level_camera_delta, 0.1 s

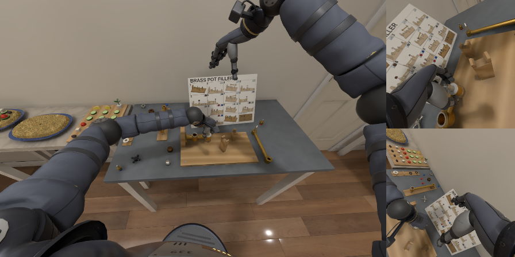R 108 200 471, 0 100 0, -58 0 81, 96, tips 15 -12 123, 21 106 124, 4 106 125, -13 107 122, -28 104 102. L 83 538 455, 0 100 0, -66 0 -75, 39, tips 15 -20 124, 24 -74 126, 7 -73 125, -10 -41 65, -21 -39 59. Base. Camera 610, 0 73 68, 100 0 0

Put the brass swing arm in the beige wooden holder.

R500500500t500500500r500500500 L500482500500500500499t500500500i500500500m500500500r500501501l500500500
